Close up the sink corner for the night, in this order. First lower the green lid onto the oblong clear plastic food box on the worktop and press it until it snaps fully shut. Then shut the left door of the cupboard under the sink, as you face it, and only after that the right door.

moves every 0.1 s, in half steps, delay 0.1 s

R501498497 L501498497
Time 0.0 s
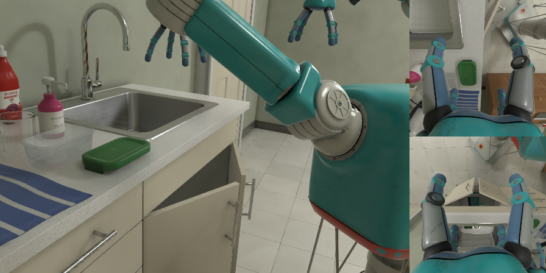C519 R577507493500600500407500464126t500427623i572500623m500572623r428500623e645476488 L485522471500600500593500536126t500573623i573500623m500427623r427500623e492490402

Lt500503499i503500499m500497499r497500499
Lt500512494i512500494m500488494r488500494
L500496500t500523485i523500485m500477485r477500485
Lt500527479i527500479m500473479r473500479
Lt500520482i522500481m500478481r478500481
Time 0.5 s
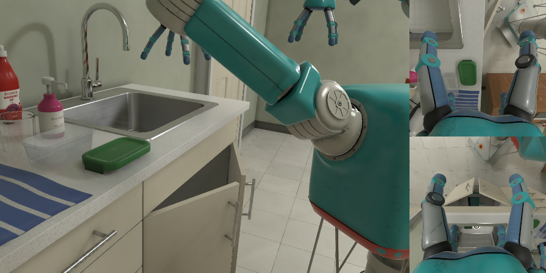C519 R577507493500600500407500464126t500427623i572500623m500572623r428500623e645476488 L485522471500600500593500536126t500590614i588500615m500412615r412500615e492490402

L501498497
hold
hold
L499498498
L491500488500498500500
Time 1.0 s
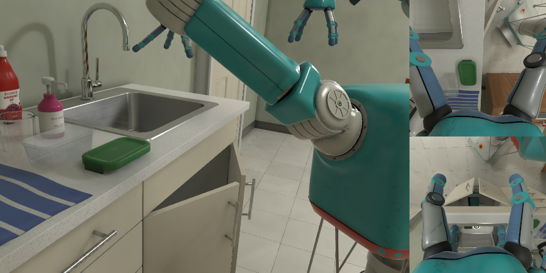C519 R577507493500600500407500464126t500427623i572500623m500572623r428500623e645476488 L485522471500600500593500536126t500604599i604500600m500396600r396500600e492490402

L479506478501494502500e484524485
L463510465500492504500e476540477
L450516452500490504500
L441518443500486504500
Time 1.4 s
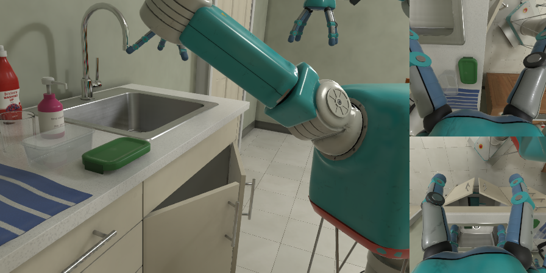C519 R577507493500600500407500464126t500427623i572500623m500572623r428500623e645476488 L481524467499600500592501539126t500604600i604500600m500396600r396500600e489495399

L436520436500484506500
L433522435500484506500
L434524437498484507500
L437532438498484507500
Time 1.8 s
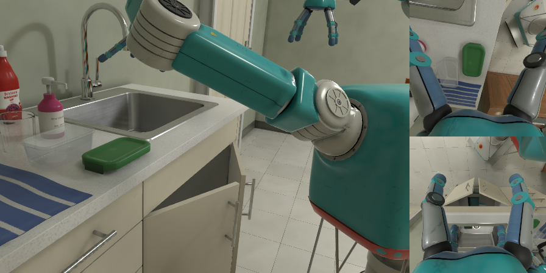C519 R577507493500600500407500464126t500427623i572500623m500572623r428500623e645476488 L466529454495600500587504550126t500604600i604500600m500396600r396500600e485505389

L442542442500484506500
L450546450500484506500
L459544460498486507500
L472534472498490505500
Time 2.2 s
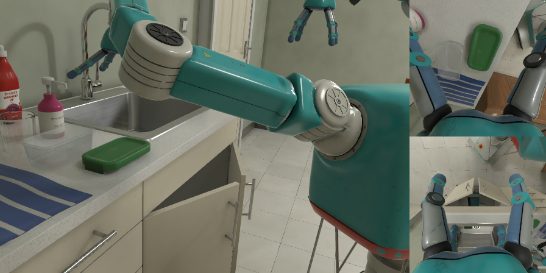C519 R577507493500600500407500464126t500427623i572500623m500572623r428500623e645476488 L453538441490600499580508560126t500604600i604500600m500396600r396500600e484515381

L483522483499492503500
L492510490
hold
hold
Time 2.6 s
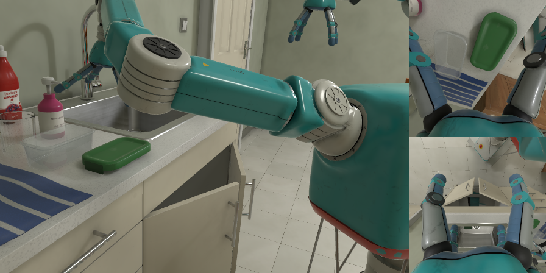C519 R577507493500600500407500464126t500427623i572500623m500572623r428500623e645476488 L449543437488599498576511565126t500604600i604500600m500396600r396500600e484518378

hold
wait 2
L502494499
hold
hold
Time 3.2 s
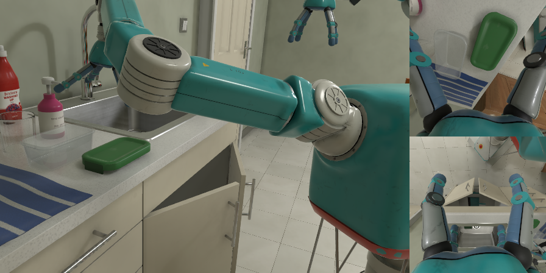C519 R577507493500600500407500464126t500427623i572500623m500572623r428500623e645476488 L449543437488599498576511565126t500604600i604500600m500396600r396500600e484518378

hold
L506512498501500497500
L511528500502500495500
L517548500503500490500
L522562501501502487500e506510481
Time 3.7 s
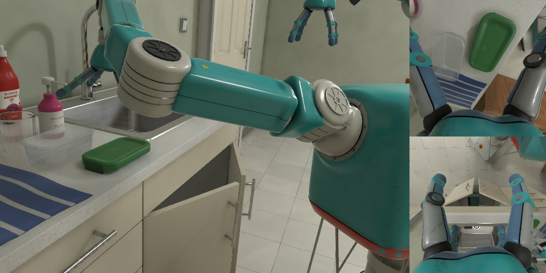C519 R577507493500600500407500464126t500427623i572500623m500572623r428500623e645476488 L450546437490599498576509565126t500604600i604500600m500396600r396500600e484520377

L522568501501500487500
L519564499502500489500
L513556500
L506552498
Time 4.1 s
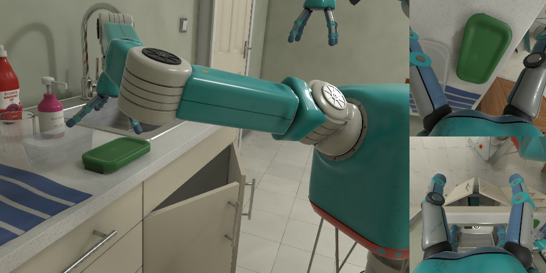C519 R577507493500600500407500464126t500427623i572500623m500572623r428500623e645476488 L455561438499600499576501564126t500604600i604500600m500396600r396500600e485522374

L502544499
L500536500
L497526499
L499520498
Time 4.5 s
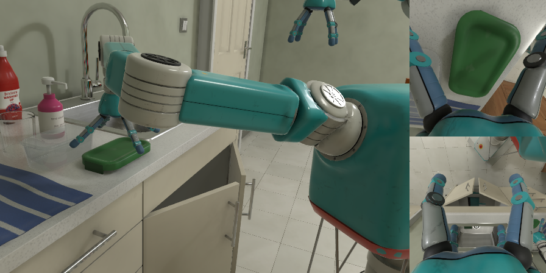C519 R577507493500600500407500464126t500427623i572500623m500572623r428500623e645476488 L455571438500600500577500564126t500604600i604500600m500396600r396500600e486523372

L500512500
L500504500
hold
hold
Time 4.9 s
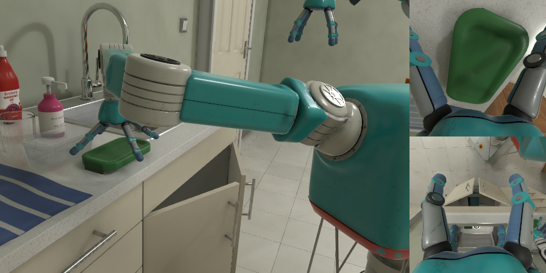C519 R577507493500600500407500464126t500427623i572500623m500572623r428500623e645476488 L455575438500600500577500564126t500604600i604500600m500396600r396500600e486523372

L499502498t500498502i496500504m500504504r504500504
L499506498t500497504i495500505m500505505r505500505
L500504500i497500503m500503503r503500503
L500500500i501500499m500499499r499500499
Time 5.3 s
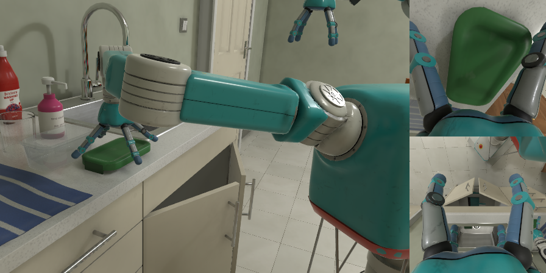C519 R577507493500600500407500464126t500427623i572500623m500572623r428500623e645476488 L455576438500600500577500564126t500602603i598500607m500402607r402500607e486523372

Lt500497501
Lt500497502
Lt500496502i501500498m500499498r499500498
Lt500495503
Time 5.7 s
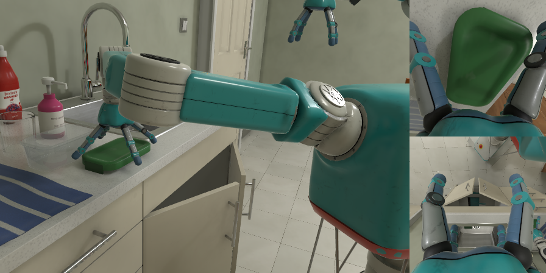C519 R577507493500600500407500464126t500427623i572500623m500572623r428500623e645476488 L455576438500600500577500564126t500598605i599500606m500401606r401500606e485523372

Lt500495504
Lt500496504i503500497m500497497r497500497
Lt500497503i504500496m500496496r496500496
Lt500499501
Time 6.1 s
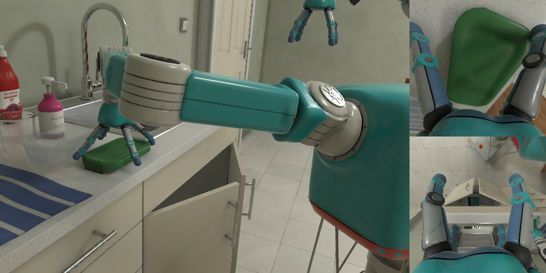C519 R577507493500600500407500464126t500427623i572500623m500572623r428500623e645476488 L455576438500600500577500564126t500593610i597500607m500403607r403500607e485523372

Li501500498m500499498r499500498
Lt500493505
Li501500499m500499499r499500499
Li503500496m500497496r497500496
Lt500494504i503500496m500497496r497500496
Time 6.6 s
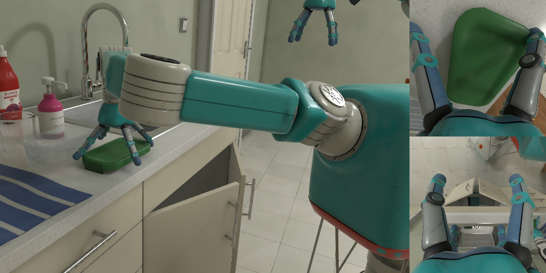C519 R577507493500600500407500464126t500427623i572500623m500572623r428500623e645476488 L455576438500600500577500564126t500587614i597500608m500403608r403500608e485523372

Lt500494504i502500498m500498498r498500498
Li503500497m500497497r497500497
Lt500496503i503500497m500497497r497500497
Lt500497502i501500499m500499499r499500499
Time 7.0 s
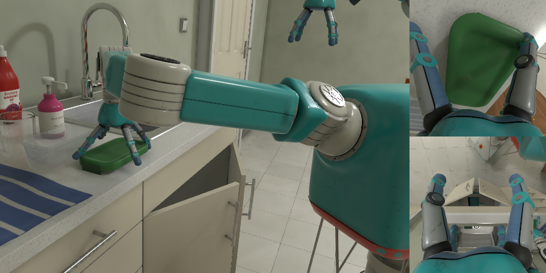C519 R577507493500600500407500464126t500427623i572500623m500572623r428500623e645476488 L455576438500600500577500564126t500581618i598500607m500402607r402500607e485523372

Lt500497502
Lt500497502i499500501m500501501r501500501
Lt500498501
Lt500498501
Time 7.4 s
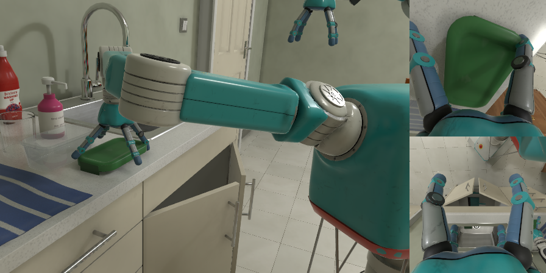C519 R577507493500600500407500464126t500427623i572500623m500572623r428500623e645476488 L455576438500600500577500564126t500578620i599500605m500401605r401500605e485523372

Li499500501m500501501
Li504500496m500496496r496500496
hold
hold
Lr497500497
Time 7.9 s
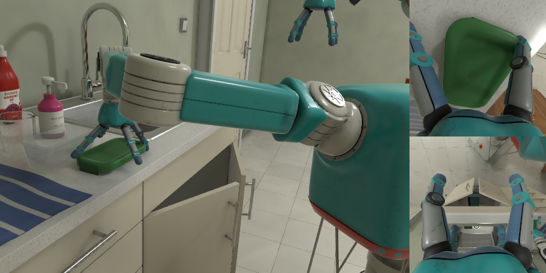C519 R577507493500600500407500464126t500427623i572500623m500572623r428500623e645476488 L455576438500600500577500564126t500576622i602500603m500398603r399500603e485523372

Lt500504497r498500498
Lt500498500i494500506m500506506r504500505
Lt500487504i485500513m500515513r514500513
Lt500476506i475500519m500525519r524500519
Lt500506498i497500502m500500499r503500502
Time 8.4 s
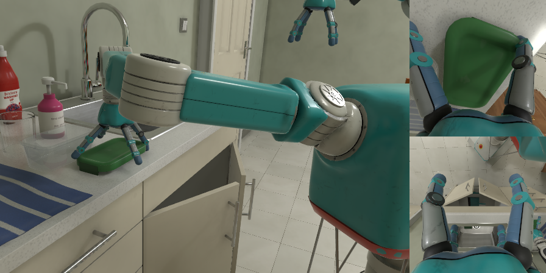C519 R577507493500600500407500464126t500427623i572500623m500572623r428500623e645476488 L455576438500600500577500564126t500573622i597500608m500403607r402500606e485523372

Lt500511495i499500500m500503502r500500499
Li491500505m500510508r507500504
Li487500507m500509507r513500508
Li486500507r514500508
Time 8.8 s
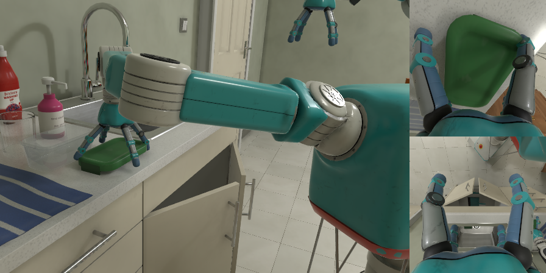C519 R577507493500600500407500464126t500427623i572500623m500572623r428500623e645476488 L455576438500600500577501564126t500579619i587500615m500407611r411500614e485523372

Li486500506m500505504r514500507
Lt500499501i485500505m500505503r514500506
Li485500504r515500505
Li485500503m500506503r515500504
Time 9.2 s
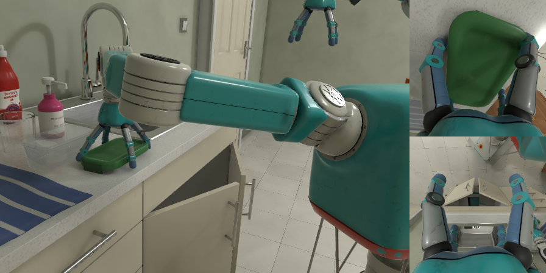C519 R577507493500600500407500464126t500427623i572500623m500572623r428500623e645476488 L455576438499600500577501564126t500581618i571500623m500410614r426500622e485523372

Lt500498501i485500502m500505503r515500503
Li485500502r515500502
Li485500502m500505503r515500502
hold
hold
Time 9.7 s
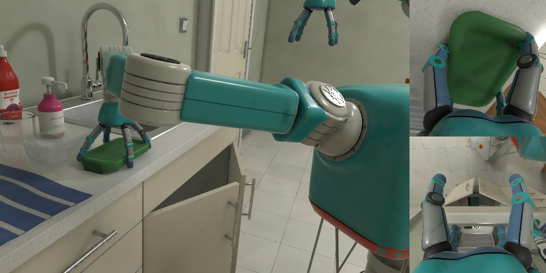C519 R577507493500600500407500464126t500427623i572500623m500572623r428500623e645476488 L455576438499600500577501564126t500582618i561500625m500412614r440500627e485523372

L502484499
L502464499
L502442499
L499428498
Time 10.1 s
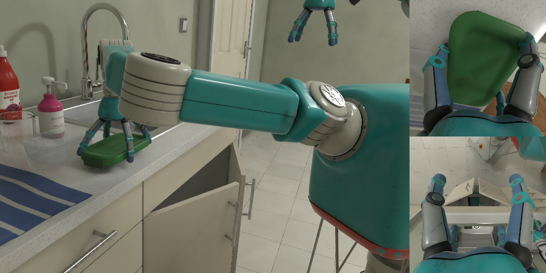C519 R577507493500600500407500464126t500427623i572500623m500572623r428500623e645476488 L455571438500600500577500564126t500582618i561500625m500412614r440500627e486523372

L495422498
L485428495502500499500
L458450490507500502500
L431474485511502507500
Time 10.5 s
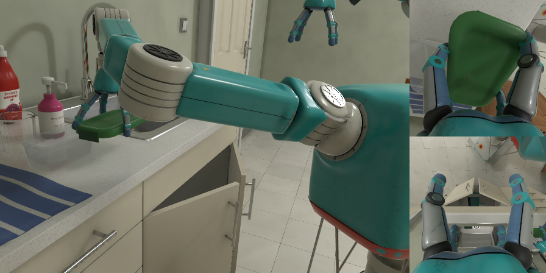C519 R577507493500600500407500464126t500427623i572500623m500572623r428500623e645476488 L453557437500600501577500564126t500582618i561500625m500412614r440500627e485521374

L418492481514502508500
L416498480513502506500
L418498481511502507500
L428498484511502507500
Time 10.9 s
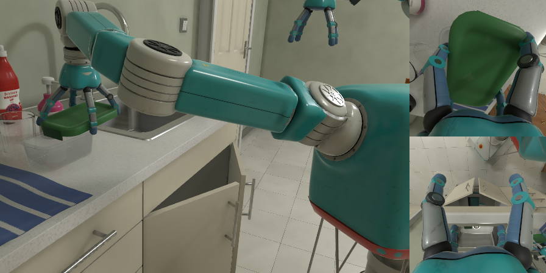C519 R577507493500600500407500464126t500427623i572500623m500572623r428500623e645476488 L434554434496599511578496563126t500582618i561500625m500412614r440500627e485519376

L450504486508502505500
L474510493
L490508497
L497502499501500502500
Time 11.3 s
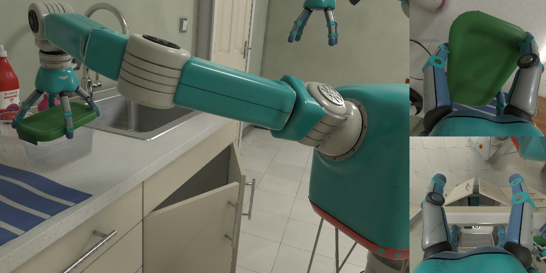C519 R577507493500600500407500464126t500427623i572500623m500572623r428500623e645476488 L425556432493599516579496562126t500582618i561500625m500412614r440500627e484517379

hold
hold
hold
L502502499
L501508497
